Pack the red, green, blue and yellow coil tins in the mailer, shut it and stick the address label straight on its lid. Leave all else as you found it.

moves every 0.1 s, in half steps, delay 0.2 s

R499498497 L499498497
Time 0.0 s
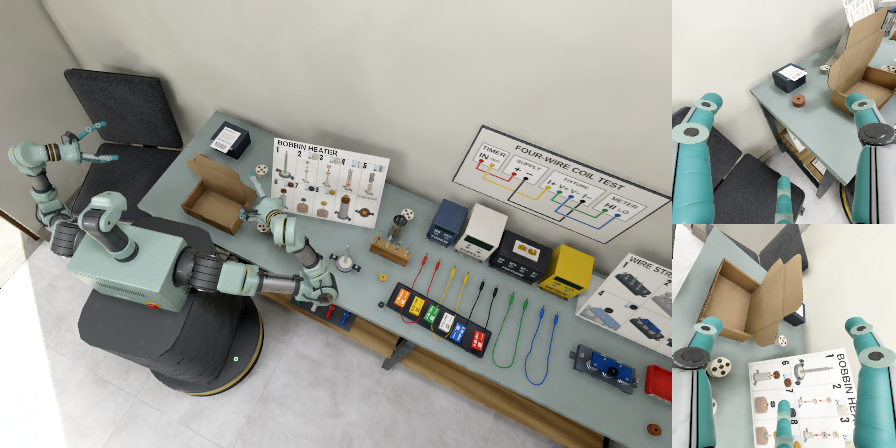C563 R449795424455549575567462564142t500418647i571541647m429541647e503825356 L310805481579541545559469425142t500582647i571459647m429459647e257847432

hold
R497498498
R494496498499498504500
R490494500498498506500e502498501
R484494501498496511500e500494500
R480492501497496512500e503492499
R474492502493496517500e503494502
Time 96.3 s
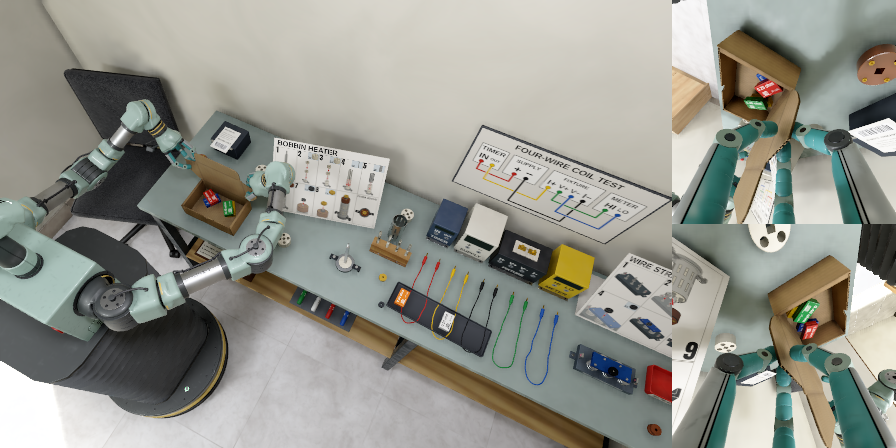C563 R438821448449582526414451486013t500486647i513508647m487507647e454770363 L380820477551582475460549577014t500513647i514492646m487492646e302801449

Rt500505500i495497500m505497500 Lt500495500i496503500m504502500
Rt500506500i500500499m505497500 Lt500500499i500501500m504502500
Rt500504498i495497497m505498497 Li501500500m505503500
Rt500508495i488493493m510495493 Lt500496498i496503498m503502498
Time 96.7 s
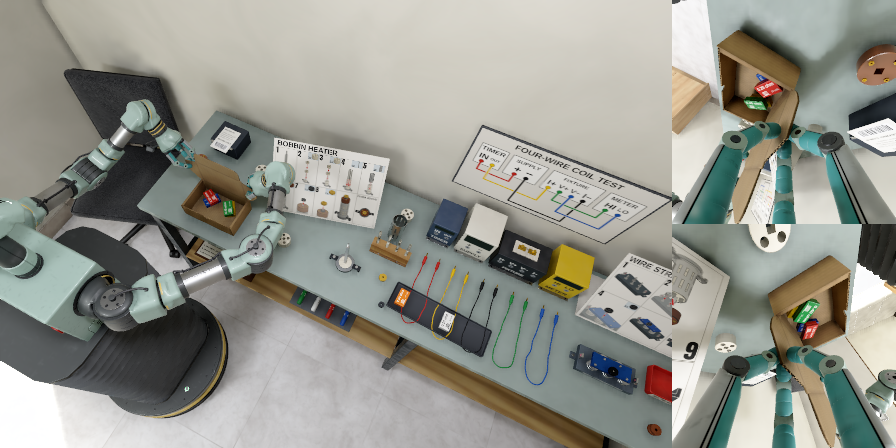C563 R438820448449582526414451487004t500491647i510506648m492504647e454770363 L380820477551582475460549577005t500508647i510494647m491495647e302801449

Rt500512492i482490489m515491488 Lt500490496i489506494m509505494
Rt500512492i482490489m516491489 Lt500486494i484509491m513507490
Rt500513493i482490489m516491489
Rt500512493 Li485509491
Ri483490489
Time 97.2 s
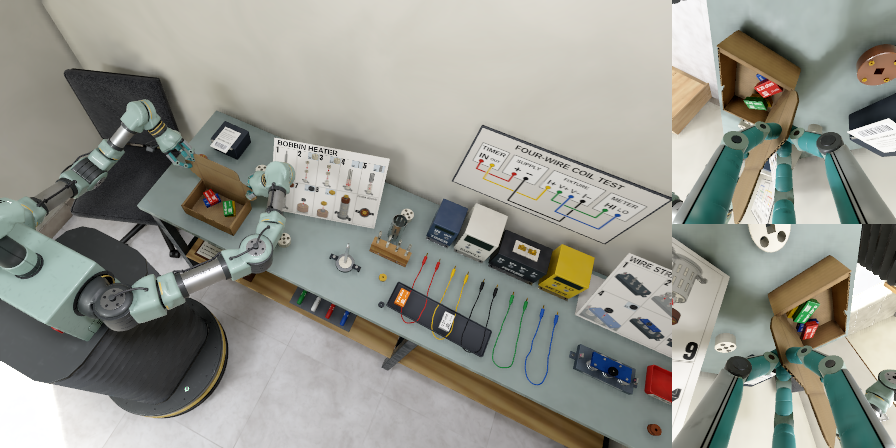C563 R438821448449582526414451486000t500493646i509505647m494503646e454770363 L380820477551582475460549577000t500506646i509494647m494496646e302801449

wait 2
R496496495501508498500e503492495 L495496497501490498500
R493496493501518498500 L493496493501480498500
R492496487500532500500 L492496487499468497500
R490496486500540500500 L491496484498460499500
R489496485500546500500 L491498482498456499500
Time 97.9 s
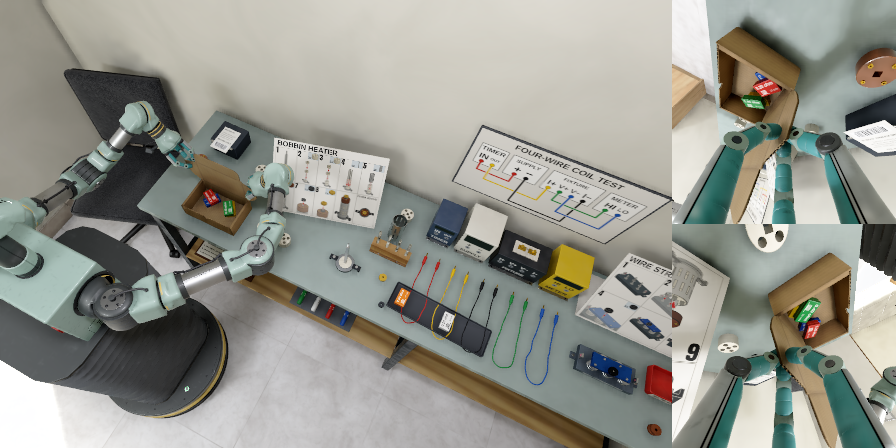C563 R438821448451582529413451491000t500493646i509505647m494503646e455769361 L380821477553582478455549575000t500506646i509494647m494496646e300803449

R487498487500546500500 L492498483500454500500e482536483
R486498485500548500500 L495498482500454500500t500488493i484509490m513508491e488534482
R485498487500546500500 L495496482498454499500e492532483
R483496489502546501500 L498496482499452497500t500487493i483510489m514509490
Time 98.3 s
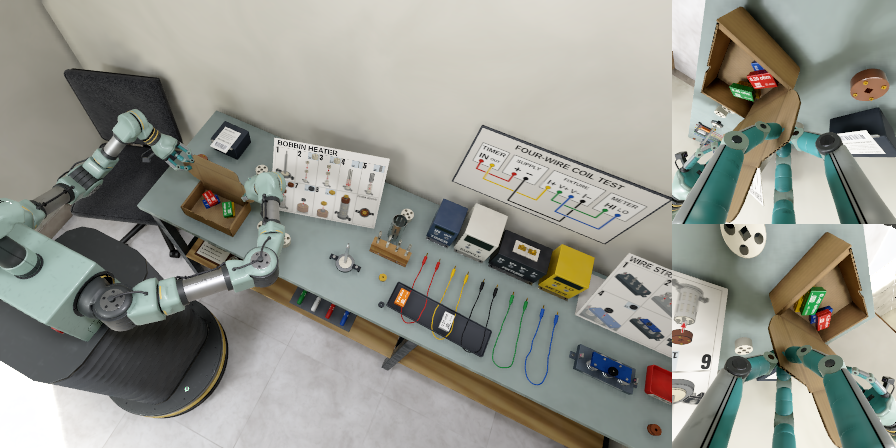C563 R437821446460582541414451514000t500493646i510504647m495503646e459767352 L378821475557582492437549561000t500506646i510495647m494496646e295809447

R482496490502546501500 L499498480499452497500
R480496491501548503500 L502498479498452499500
R480496491499548504500 L504498481496454499500
R478498493498546506500 L504498481492454497500
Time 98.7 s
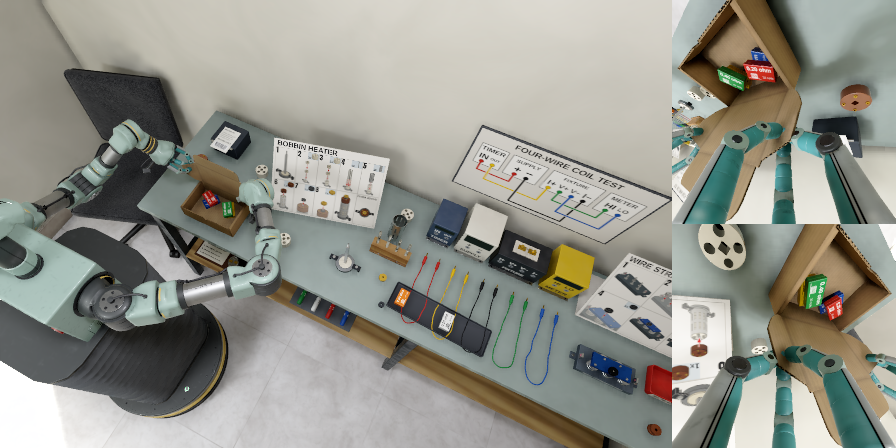C563 R435821444473582550421451537000t500493646i510504647m495503646e461765345 L378820473557582508424550541000t500506647i510495646m495496646e293814444

R479496495499546509500 L505498482491456496500
R478496497499546509500e498486511 L506498480491456496500e520510485
R478498497498546511500e495486514 L508498481491456496500e526510484
R478498497499544509500 L509498480492456494500
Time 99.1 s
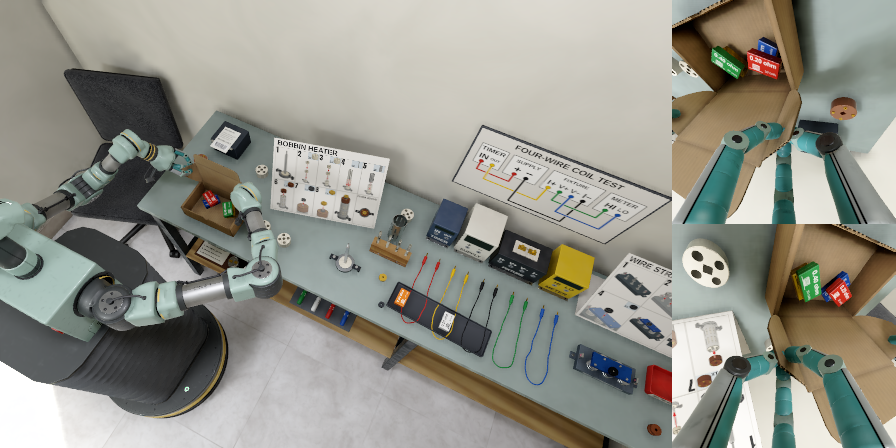C563 R433821443484582556436449557000t500493646i509504646m495502646e461763343 L378821471554581520416552518000t500506647i510495646m495496646e293816443

R478498497499544509500 L508500481492456494500
R477498499500544510500 L508498481492456494500
R478498500500544510500 L510498482492456494500
R480498501500544510500 L510500485492456494500
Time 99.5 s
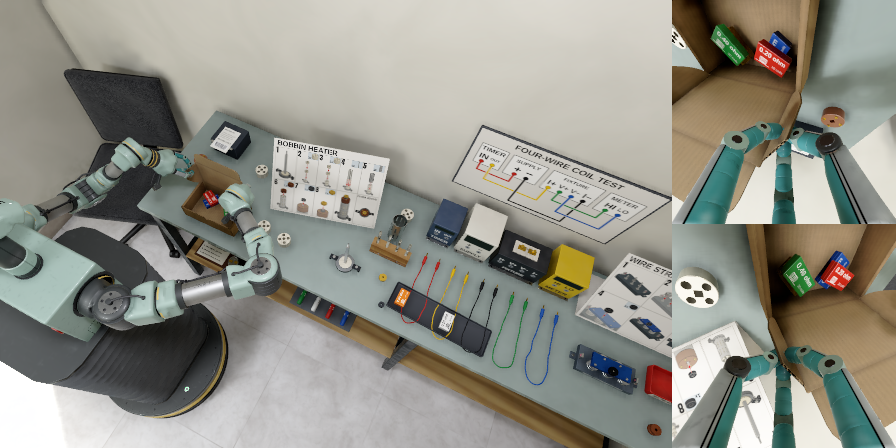C563 R430821442494581558456446572000t500493646i509504646m494502646e461761344 L380821468550581530416554493000t500506646i509495646m494496646e297817441

R479500503500544510500 L511500483491456492500
R479500503500544510500 L510500485491456492500
R479500503503544509500 L512500486491456492500e542512473
R481500504503542509500 L512502486492458490500
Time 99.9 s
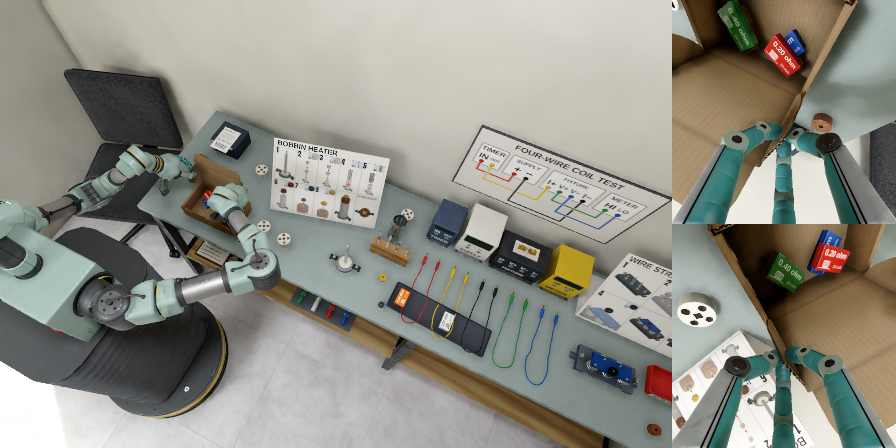C563 R428821442504581558479444580000t500493646i509504647m494502646e460761347 L381821466544581538423556469000t500506646i509495646m494496646e301818438

R479502503504540512500 L510502485492460490500
R480504501504538515500 L509504484492464487500
R481506499508534517500 L509506484491466484500
R481506499508534517500i482490489 L507506486490468483500
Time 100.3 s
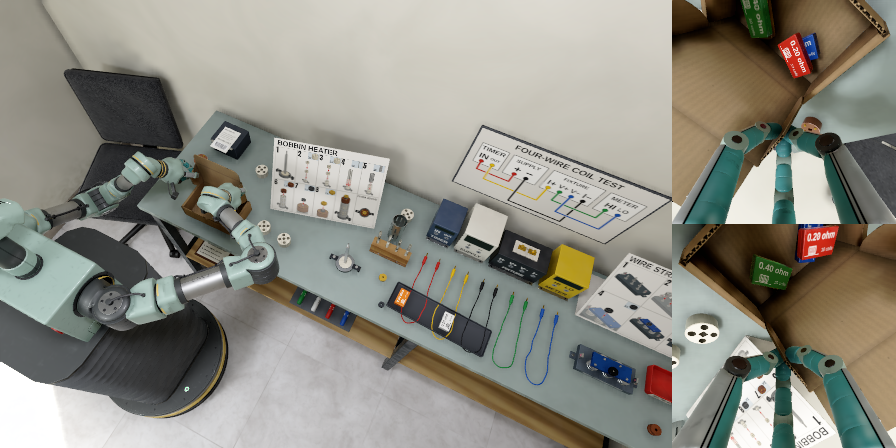C563 R426821443513580558503441581000t500493646i510505647m494502646e459761352 L383821465539580545437559449000t500506646i510494647m494496646e308820434

R482508498508532517500 L506508485490470483500
R483512493508524513500i481490488 L502510482494476484500
R485514487510516507500 L497514479499484487500
R484518481511508502500 L493518476504492491500
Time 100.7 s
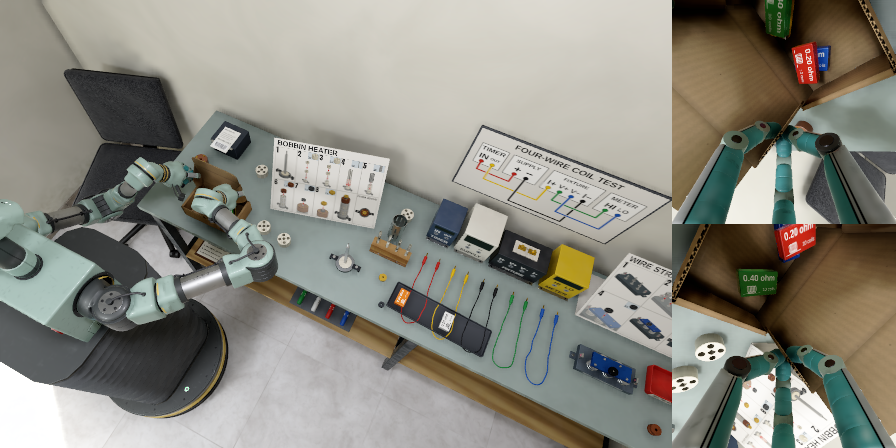C563 R423822442517579559524439575000t500493646i510505647m494502646e458763355 L384822463537579549454561436000t500506646i511494647m494497646e311823429

R485522480510504500500 L491522474506496492500
R485524480508500498500 L490524476509500494500
R487526479508498496500e501524491 L490526476508502496500
R487528479509498494500 L490528479509504497500
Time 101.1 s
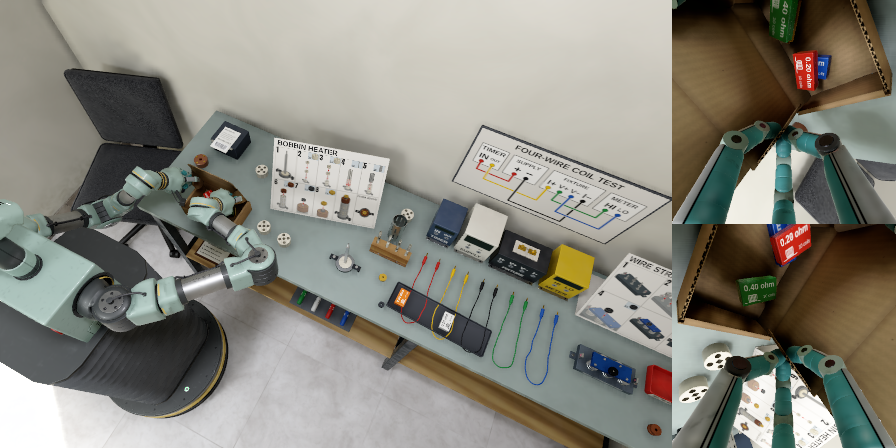C563 R421824439520575563529434570000t500494646i510505647m494502646e458767354 L382824459539575553462566435000t500505646i511494647m494496646e310827425

R489528480507496493500 L489530480508504498500
R490530483507496493500 L490530483511506498500
R490528483507496493500 L491530482511506498500
R491528482508496491500 L491528482511506498500
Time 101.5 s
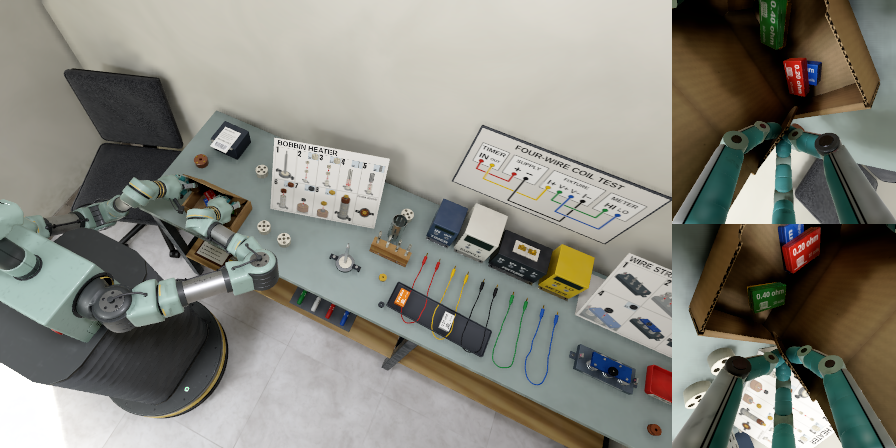C563 R420828436521571567527430566000t500494646i509505647m494502646e459771352 L381828456541571557463570439000t500505646i510494647m494496646e304831424

R491528482508496491500 L490530483510506500500
R491530484508494491500 L491530484510506500500
R493530485507494490500 L492532487510506500500
R493530488507496490500 L492532487513506499500
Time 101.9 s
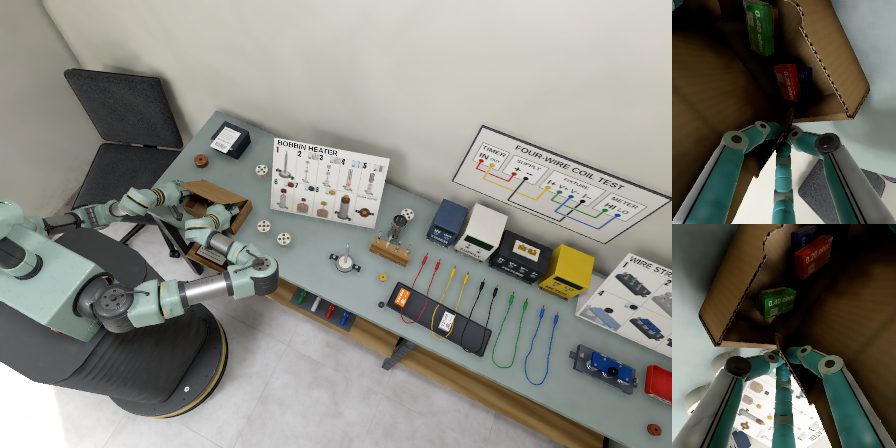C563 R419832433523567571522425563000t500494646i509505647m494503646e459776350 L379832453543566561463575445000t500505646i510494647m494496646e298834424

R493530488507496490500 L492532490513506499500e463500511
R494528491507496490500 L494530491512506501500e469498510
R495522494506496492500 L496524495509504501500e476496510
R498514496 L498516496
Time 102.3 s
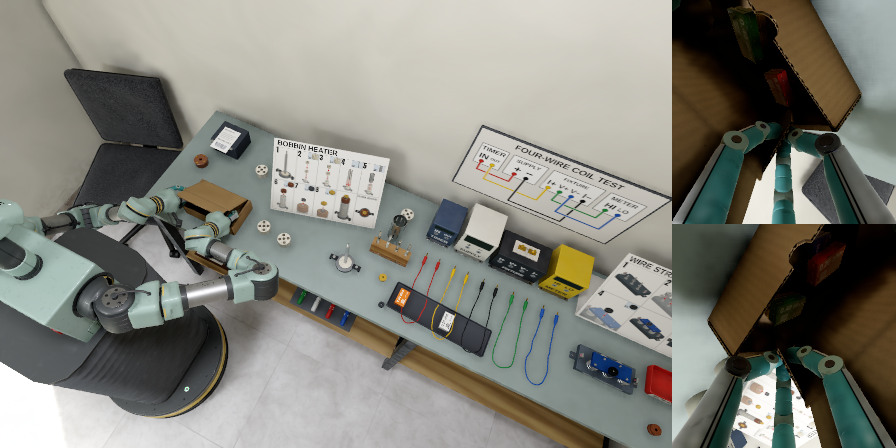C563 R418837432524562575516422560000t500494646i509505647m494503646e458782348 L378837451546561564462579452000t500505646i510494646m494496646e292835424

L498510499
R498504499
hold
hold
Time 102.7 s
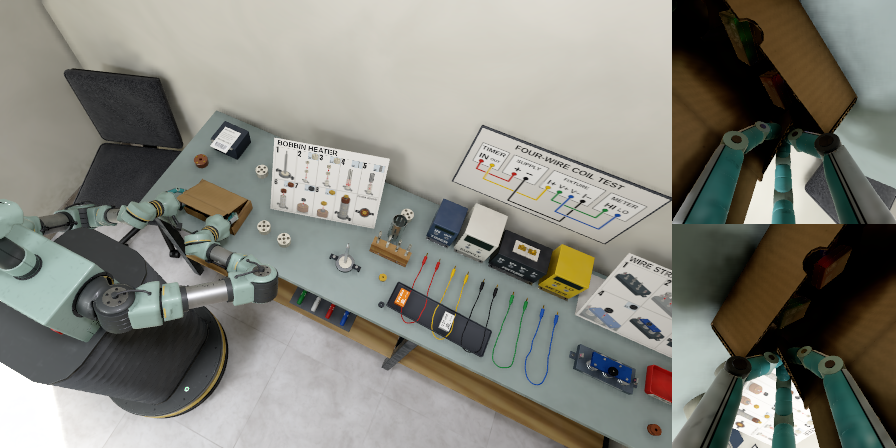C563 R418839431525559577513420558000t500494646i509506647m494503646e458785347 L378839451547558566462581455000t500505646i510494647m495495646e289835425

R501494498493492493500 L498496503499508509500
R506486499487484487500 L494488505502516518500
R510476500483472479500 L492476509504528527500
R512468501480466476500e516432494 L490470510506534531500
R513464502481464478500e513432492 L491468513506536531500
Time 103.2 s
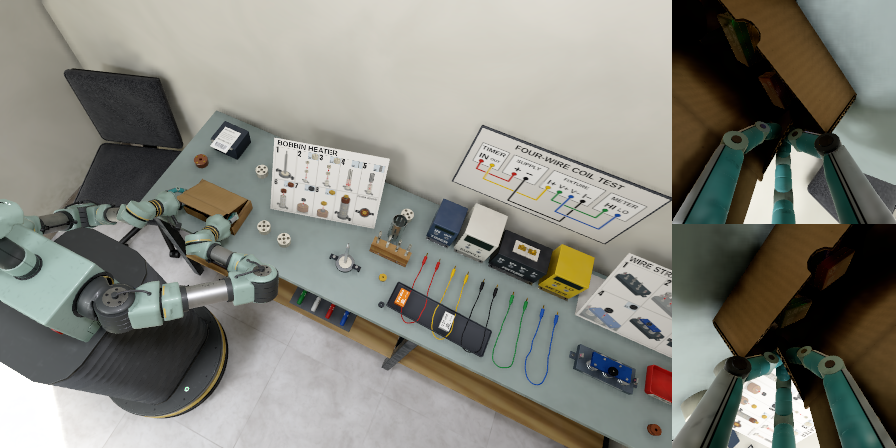C563 R418839431524561576509421561000t500494646i509506647m494503646e458783346 L378838451547560565458580457000t500505646i510494647m494496646e288834426

R512464503484466481500e512434489 L493468514505534525500
R511470505488474489500 L494472513502528518500
R507476505490482493500t500509495i487492492m512494493 L496478509499520512500
R503484502t500503499i495497498m504498498 L497486505
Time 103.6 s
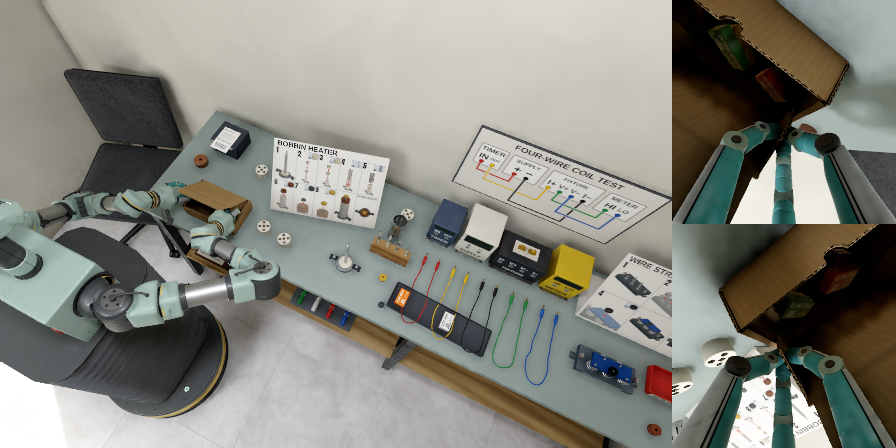C563 R420834431518566573486428568000t500494646i509506647m494502646e460773345 L377834453548566558438572470000t500505646i510494647m494496646e288827434

R498488499t500499500i501500500m499500500
R498488492t500498500i502501500m498501500
R499484484t500497499i502502499m497502499
R494474477t500496499i503502499m497502499
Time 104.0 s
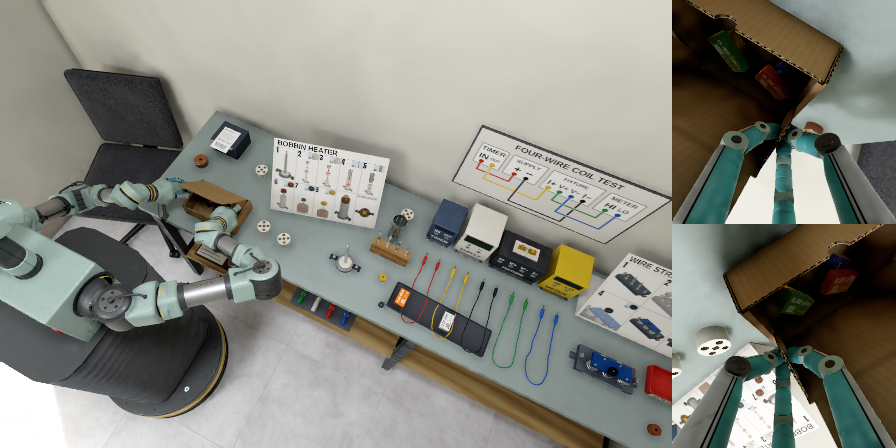C563 R422831432514569571479432570002t500492647i510506648m493503646e461768344 L376832455550568554431569476000t500505646i510494647m494496646e287823438

R487466469t500487499i509506499m490507500
R480460465t500483500i511506500m487509501
R478456461499500502500t500495501i502501500m496504501
R479448456489500517500t500494501i505503500m493505501
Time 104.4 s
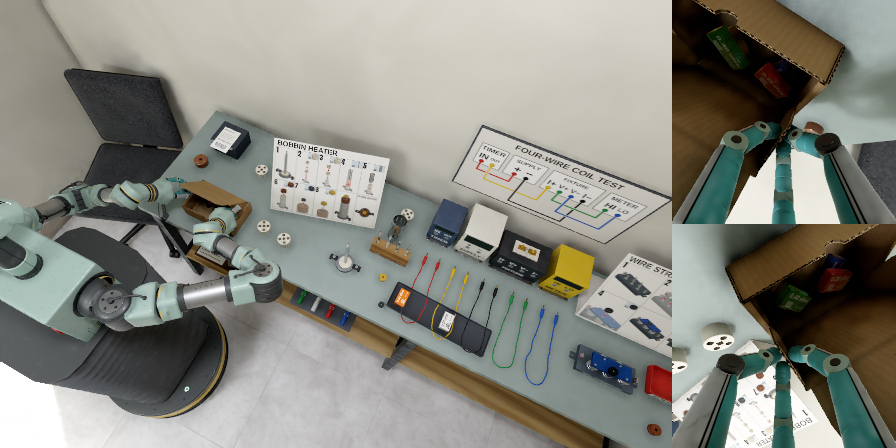C563 R421828428514569572479431570012t500486646i514508647m489505645e462766341 L376831455550568554431569476000t500505646i510494647m494496646e287823438

R483440454479502534500t500489500i511506500m488507500
R484430460472506548500t500479500i519511500m481511500e505422447
R484424467467510555500t500479500i520511500m480511500
R485424487463516554500t500486500m486508500
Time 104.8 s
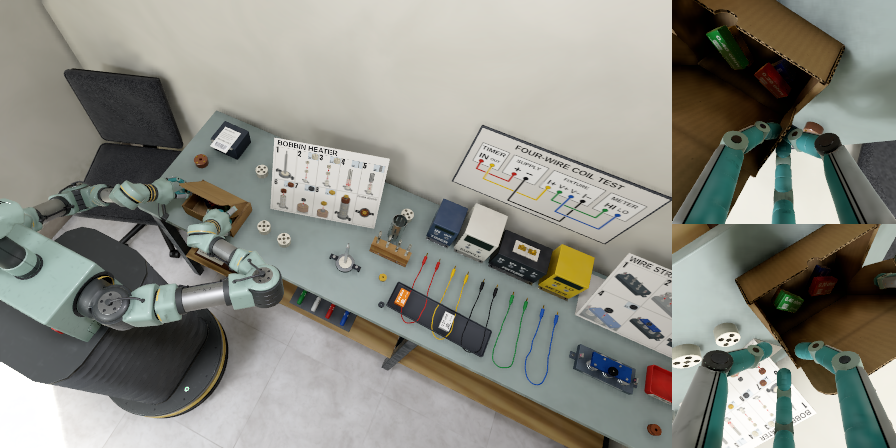C563 R418820421508573568484434573035t500473647i522513647m478513647e463760335 L376831455550568554431569476000t500505646i510494647m494496646e287823438

R485426504461522553500
R486434527461526551500
R486442546460532548500
R487454569460536545500
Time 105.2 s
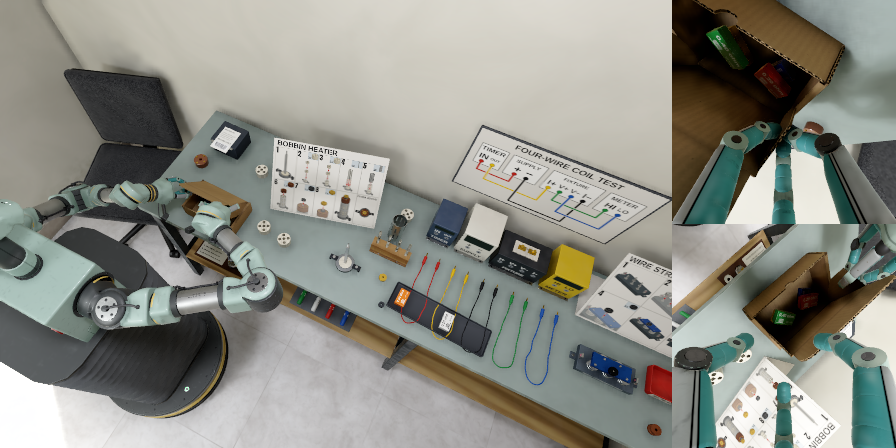C563 R416809417489585552509449585077t500453647i541523647m460523647e462748330 L376831455550568554431569476000t500505646i510494647m494496646e287823438

R486466587459538542500
R487486607460542538500
R487504622461544536500
R487526632466546532500
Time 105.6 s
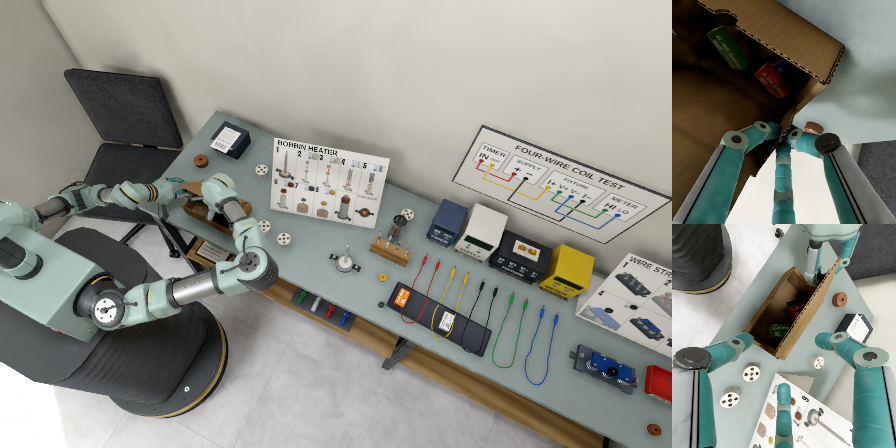C563 R414801427473590535537476590079t500452647i541524647m459524646e459740343 L376831455550568554431569476000t500505646i510494647m494496646e287823438

R489542633471546528500
R490558624477542523500
R490568610482538519500e440576612
R491576591484532516500e445592591
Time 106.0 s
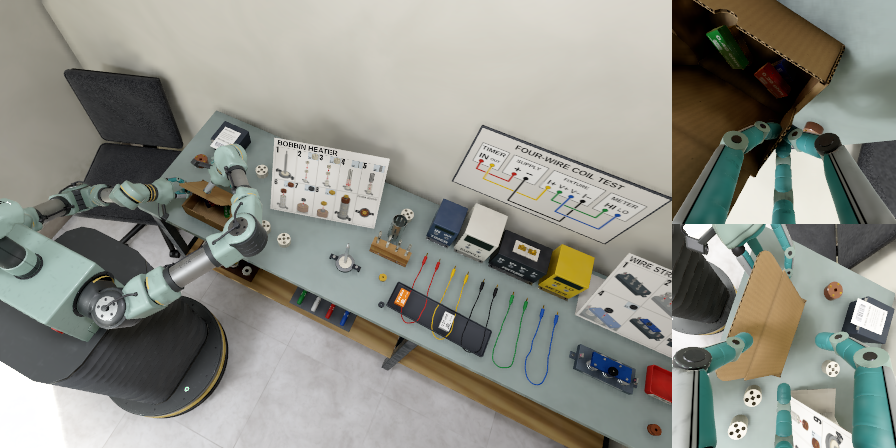C563 R412804448463590524561505579079t500452647i542524647m459524646e450741366 L376831455550568554431569476000t500505646i510494647m494496646e287823438

R492580575488530514500e452604574
R493582556489528512500e459598557
R495580540492524509500
R493574522494522508500
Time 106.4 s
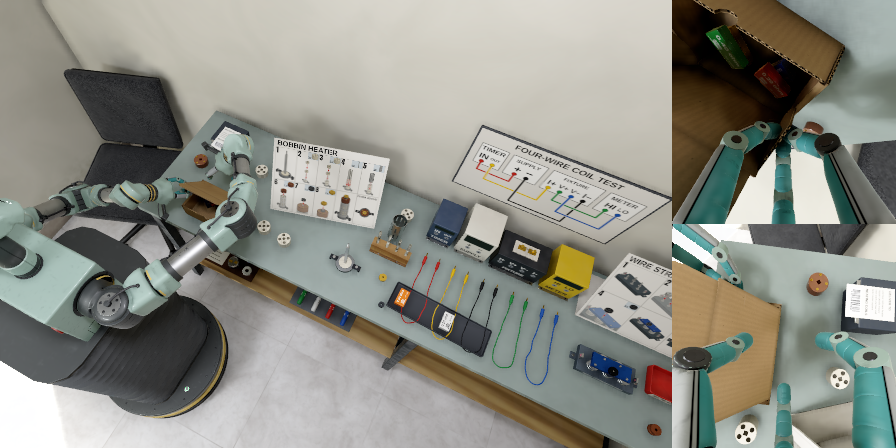C563 R410816466457588522574520564079t500452647i542524647m459524646e441754383 L376831455550568554432569476000t500505646i510494647m494496646e287823438

R490566508495520507500
R488554492497516505500
R486540481497510505500
R487528477
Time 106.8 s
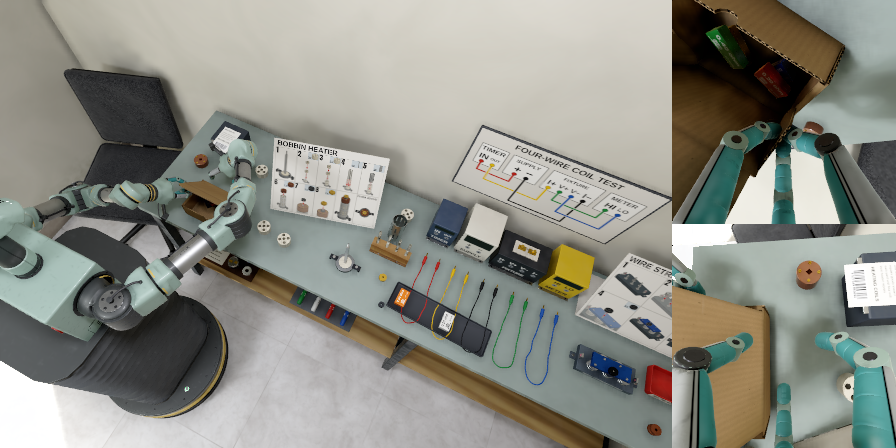C563 R409830471455586523581528552079t500452647i542524647m459524646e436766387 L376831455550568554432569476000t500505646i510494647m494496646e287823438

R487518479
R491510484
hold
hold
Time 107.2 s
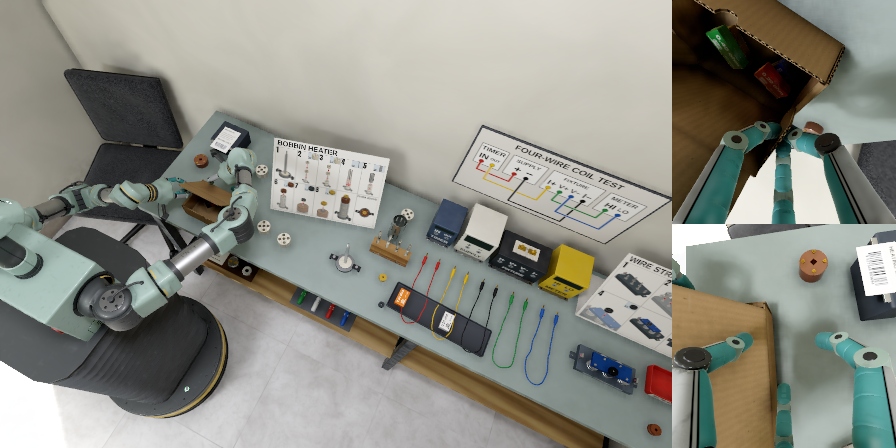C563 R407836468454586524582530548079t500452647i542524647m459524646e438769385 L376831455550568554431569476000t500505646i510494647m494496646e287823438

hold
Li483510489
Lt500496496i489506493m507505494
Lt500510500i502499498m494497499
Lt500520501i511494500m484492501
Lt500521501i513492500m484491502
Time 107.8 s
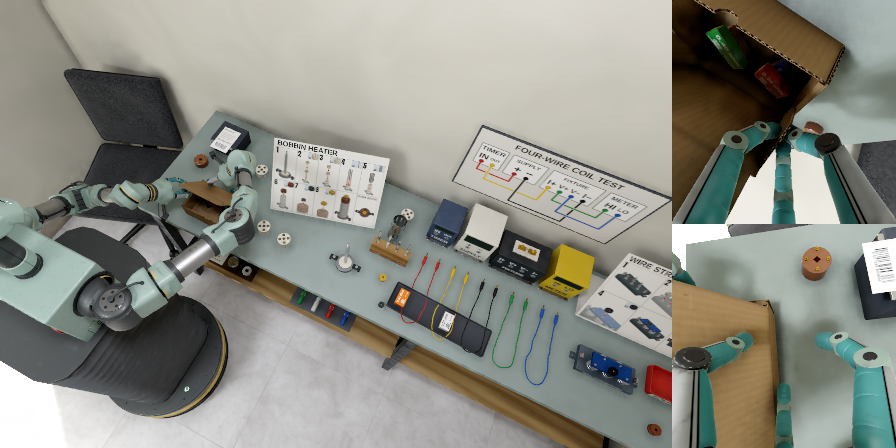C563 R407837468454586524582530548079t500452647i542524647m459524646e439769384 L376831455550568554432569476000t500505646i510494647m494496646e287823438

Lt500515501
Lt500505500i505497500
Lm498499500
Rt500499500 Lt500499500
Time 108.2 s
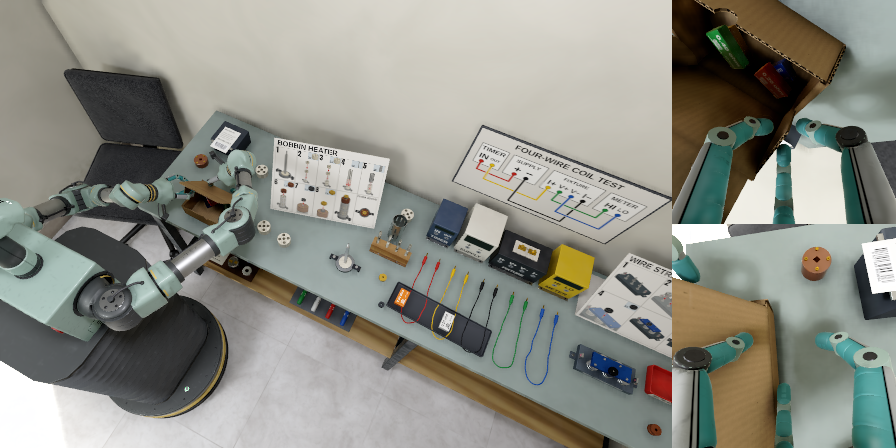C563 R407837468454586524582530548079t500452647i542524647m459524646e439769384 L376832455550568554432569476034t500526646i521488646m480488646e287823438

L492490494t500499500
L486484488
L482474480
L480466472
L480458465
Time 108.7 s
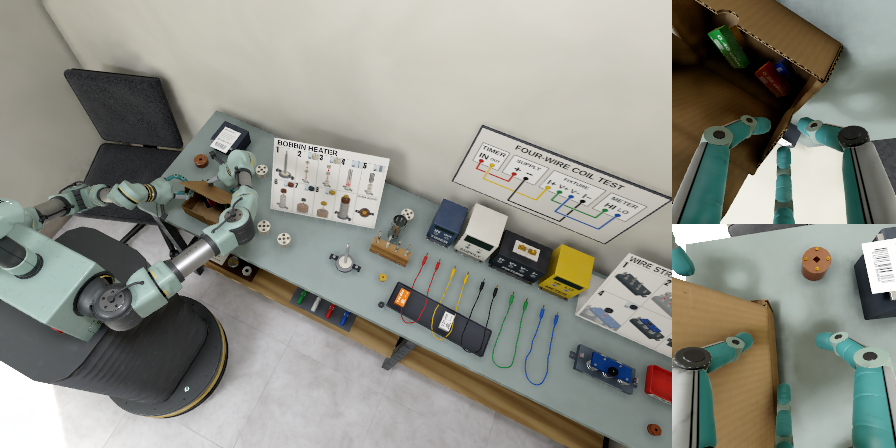C563 R407837468454586524582530548079t500452647i542524647m459524646e439769384 L375830454550568554432569476036t500526647i523487646m478487647e286823438

L479452459499502502500
L474446460495508507500e523478516
L469436467493518514500e511436551
L469420474490530518500e491384588
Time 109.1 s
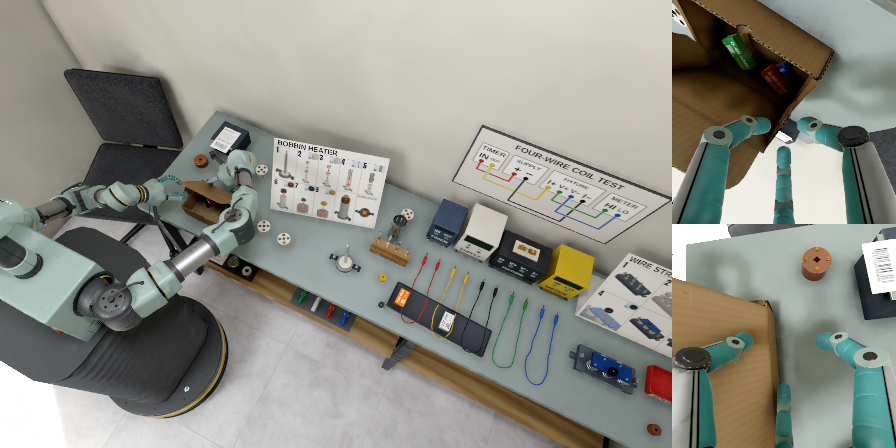C563 R407837468454586524582531548079t500452647i542524647m459524646e439769384 L372824448550569553431568476036t500526647i523487646m478487647e289824437

L474406478492542519500e477358598
L499408470499550509500e492394565
R497498498 L529422462507552500500e520456521
L556448454516548491500e547520481
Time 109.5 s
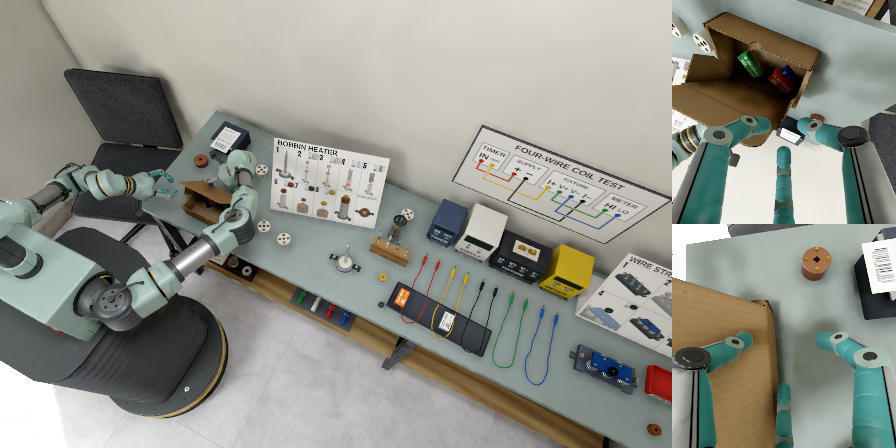C563 R407837468454586524582531548079t500452647i542524647m459524646e439769384 L368811444552575541422561487036t500526647i523487646m478487647e289809449

L570468454520540485500e560558454
L571488456522532481500
L566496460524526480500
L556502468525520481500
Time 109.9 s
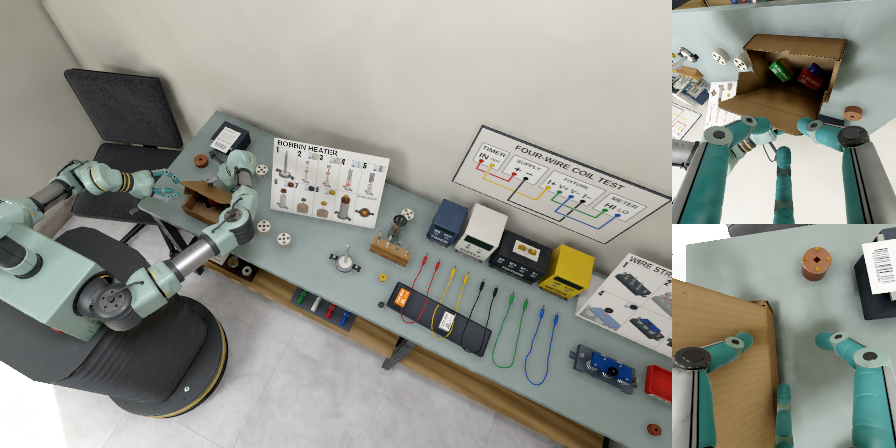C563 R407837468454586524582531548079t500452647i542524647m459524646e439769384 L377803436565569531425565513036t500526647i523487646m478487647e294805449

L548504472524516483500
L540506477521514483500
L531506480517512485500e500544461
L519502486512508489500
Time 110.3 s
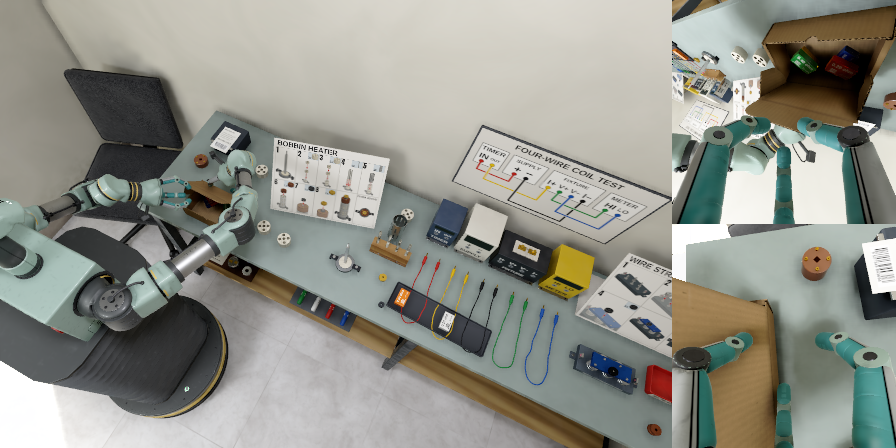C563 R407837468454586524582531548079t500452647i542524647m459524646e439769384 L387803431575558531434569531036t500526647i523487646m478487647e301818439

L507500493
hold
hold
hold
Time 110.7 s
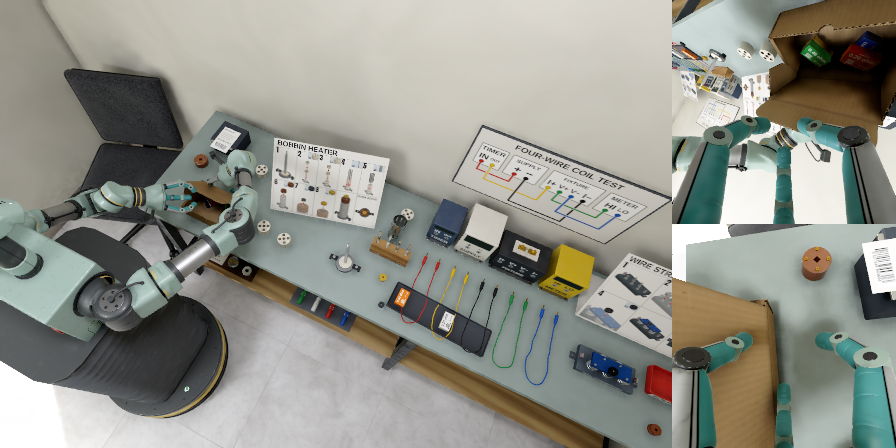C563 R407837468454586524582531548079t500452647i542524647m459524646e439769384 L391804429580551531440570538036t500526647i523487646m478487647e301823434

L508500513492504504500
L517504528485506507500
L518514537
L515524532492502504500
L510526521
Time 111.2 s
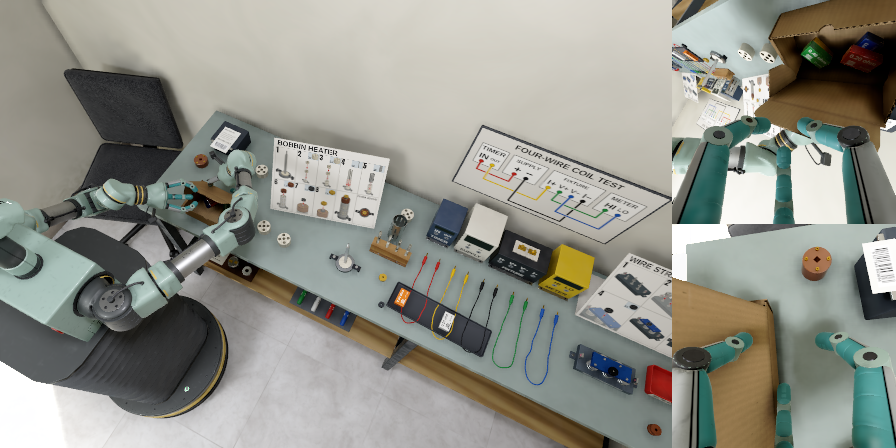C563 R407837468454586524582531548080t500452647i542524647m459524646e439769384 L392804431579554528439570537036t500526647i523487646m478487647e301822435

L507522515
L503514509
Lt500496500i497501500m503502500
L499502502t500495500i496502500m504503500
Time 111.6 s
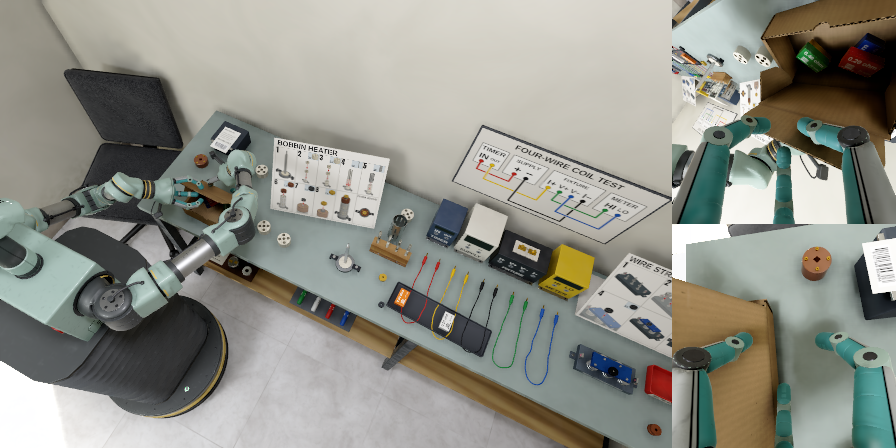C563 R407837468454586524582531548080t500452647i542524647m459524646e439769384 L395809436579556526438570535036t500526647i523487646m478487647e299822436

Lt500495500
Lt500495500i497502500m504503500
Lt500495500i497502500m504502500
Lt500495500i497502500m504502500
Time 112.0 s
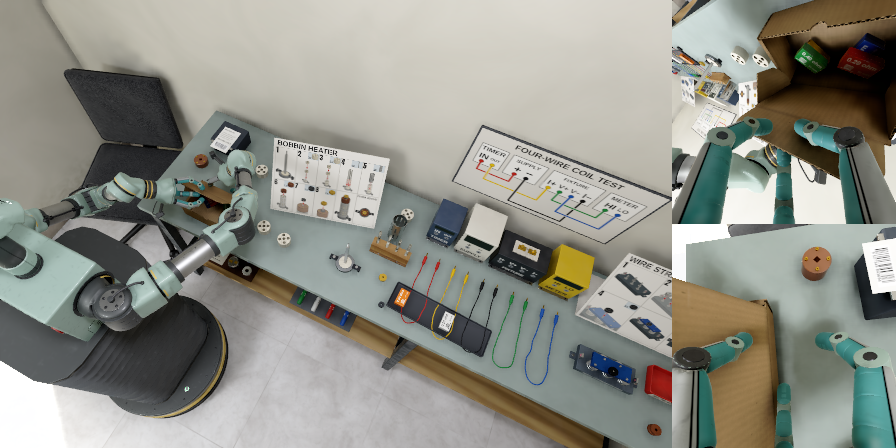C563 R407837468454586524582530548080t500452647i542524647m459524646e439769384 L395810437579556526438570535028t500522647i520489646m481489647e299823435

Lt500495500i496502500m505502500
Lt500495500i496502500m505502500
Lt500495500i496502500m505503500
Lt500495500i496502500m505503500
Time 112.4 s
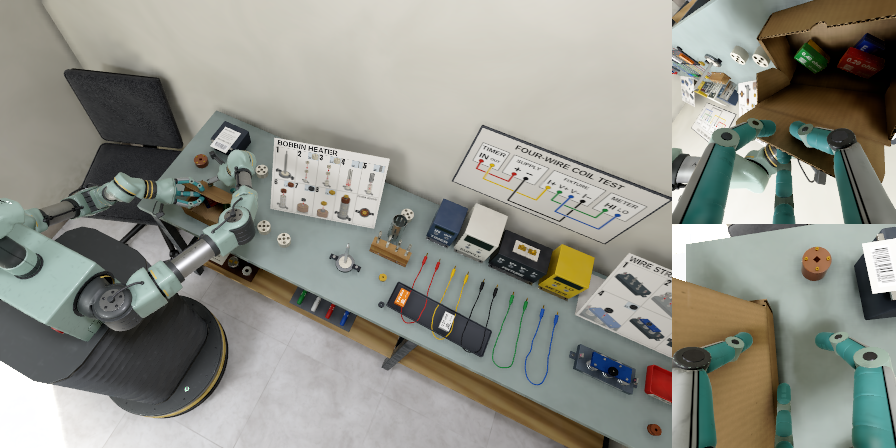C563 R407837468454586524582530548080t500452647i542524647m459524646e439769384 L395810437579556526438570535019t500516647i516491646m485492647e298823435

Lt500495500i496502500m501501500
Lt500495500i496502500
Lt500494500i496503500
Li496503500
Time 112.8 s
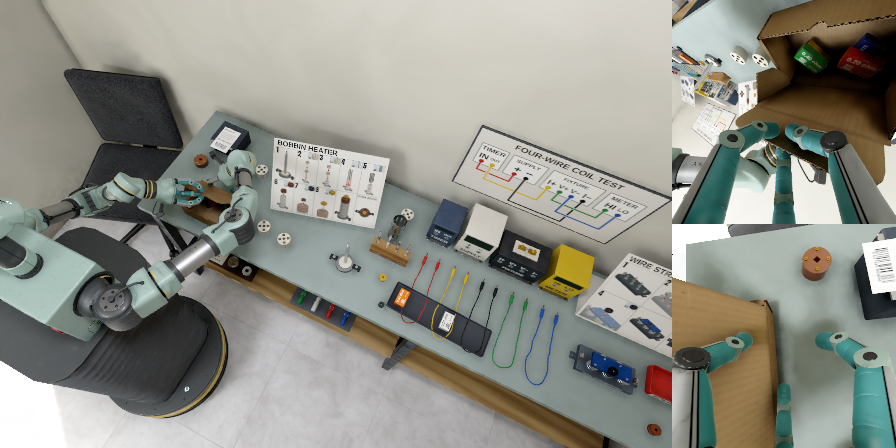C563 R407837468454586524582531548080t500452647i542524647m459524646e439769384 L395810437579556526438570535009t500510647i512493646m489493647e299823435

Li496503500
Li495503500
Lt500492496i493504496m509505495
Rt500501500 Lt500480487i478513482m525514483
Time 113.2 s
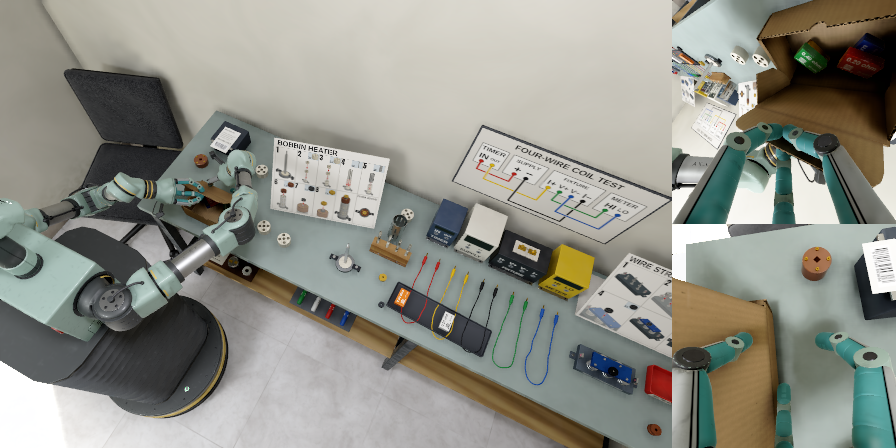C563 R407837468454586524582531548080t500452647i542524647m459524646e439769384 L395810437579556526438570535004t500506648i508495648m488492648e299823435

Lt500469477i467520466m536521468
Rt500501500 Lt500467473i465522461m538523462
Rt500499500 L497498498504500498500
R502496494500504500500t500499500 L494504491520500489500i466522462m537522463
R506496492500506500500 L490512486535500480500
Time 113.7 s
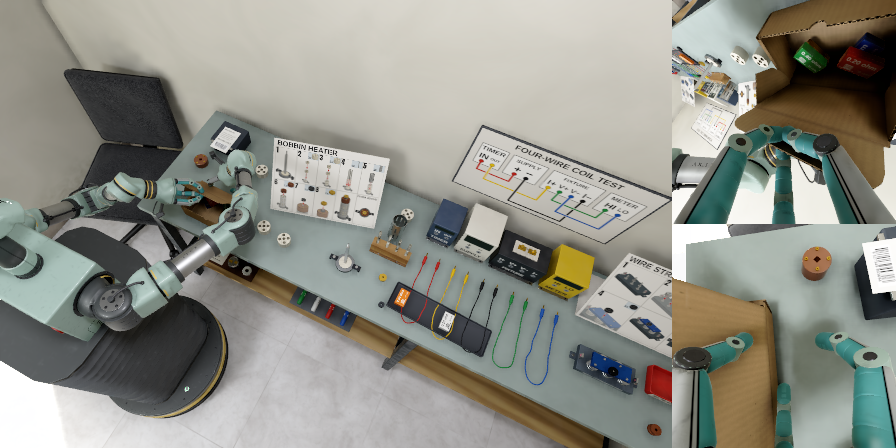C563 R407837468454586524582531548079t500452647i542524647m459524646e439769384 L395810437578556526438570535000t500504646i505495646m491494646e299823435

R506496492500506500500 L490514483543500476500
R502496494500504500500 L492510487542500478500
R499498497500504500500 L495506494539500478500
R499498497 L497506498538500480500
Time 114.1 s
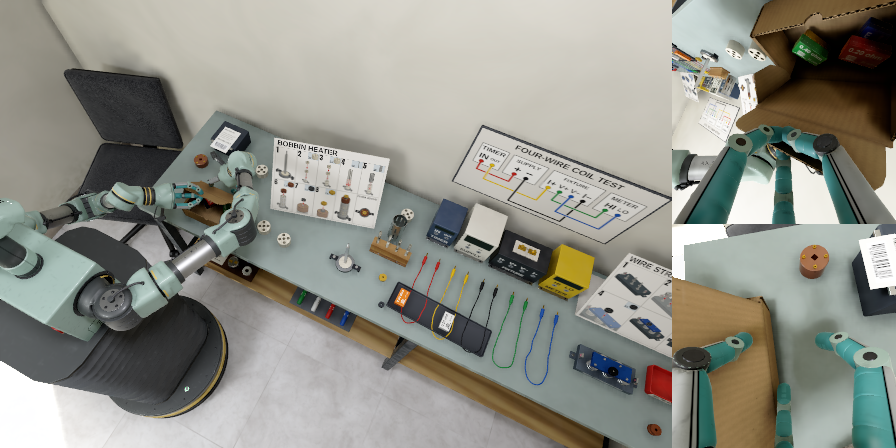C563 R408837467455585525583531546080t500452647i542524647m459524646e440769383 L395812435583545533444569545000t500503646i504495646m490494646e294829430

R499498497502502501500 L497506498538500480500
L497506498538500480500i467522463
R498498496502502501500 L496508495538500480500
R498498496500502500500 L495508497538500480500
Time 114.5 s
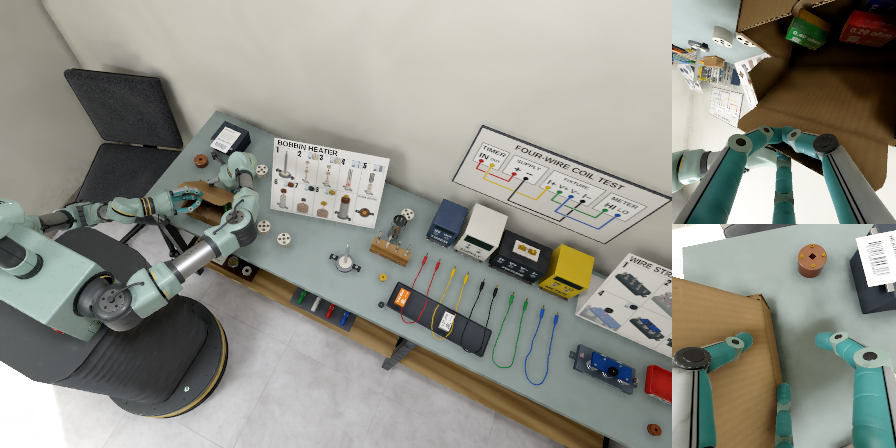C563 R408837467455585526584531544079t500452647i542524647m459524646e440769383 L394813435587528541451564560000t500503646i504495645m489494647e287835426

L496510495536500479500t500469475m539522461
R497498498500502500500 L497512498535500480500i468522464
L498514496534500482500
R497498498500502500500 L497516498531500483500
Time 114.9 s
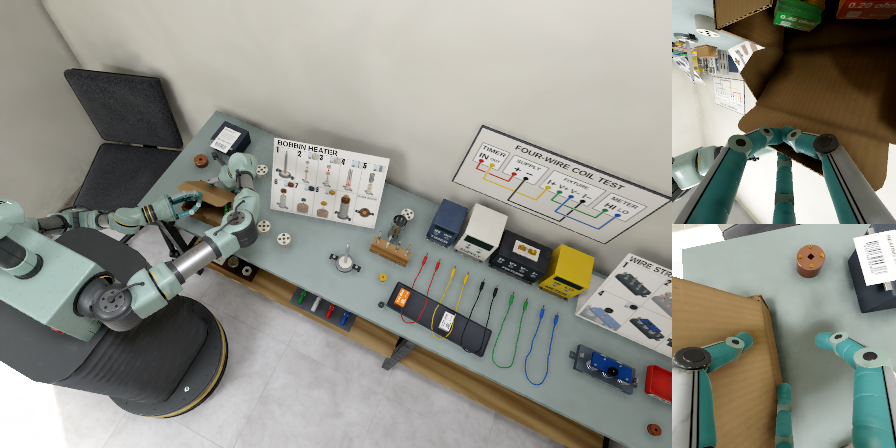C563 R408837467455585527584531543079t500452647i542524647m459524646e441769382 L394815435589509545458555572000t500503646i503495645m488494647e280838422

R497498498500502500500 L497520498527500485500
L497522498521500487500
R498496499502502501500m499499500 L498524499516500491500
L498522499512500493500
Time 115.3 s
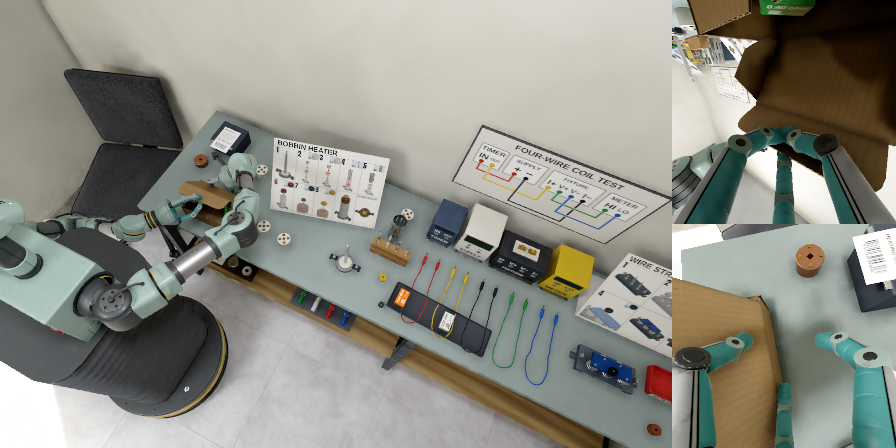C563 R408837467455585527585531543079t500452647i542524647m459524646e441769382 L394817434589493545462545581000t500503646i503495645m488494647e275842416

R499496497500502500500m498499500 L501524503509500494500
L501526506
Rm497497500 L502528508
L503528509m538522462
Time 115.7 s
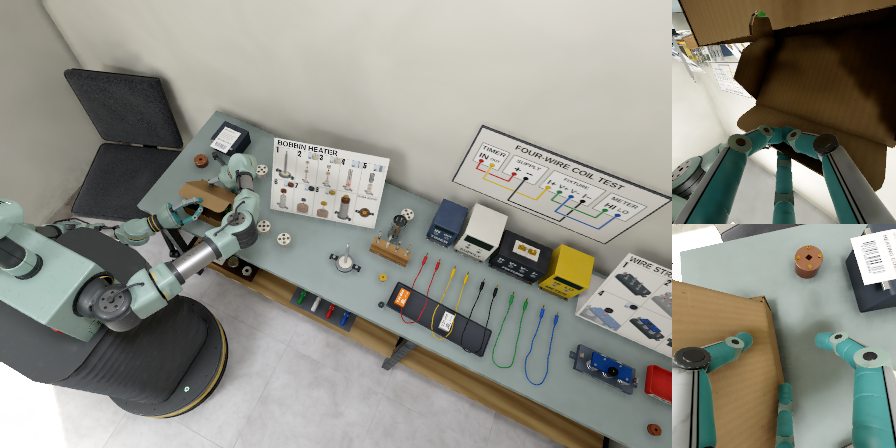C563 R408837467455585528585531542080t500452647i542524647m460526646e441769382 L394821434589486544465540584000t500503646i504495645m489494647e273844412

Rm495496501 L505526511500500500500
R495500497m495495501 L505524513m536523463
L505518511m536523464
Rm494494500
